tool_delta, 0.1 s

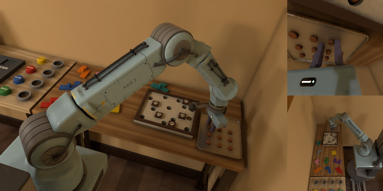R 329 701 670, 0 100 1, -22 -1 98, 28. Base. Camera 726, 5 65 76, 100 -7 0

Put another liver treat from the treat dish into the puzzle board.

R500500504 B500500500
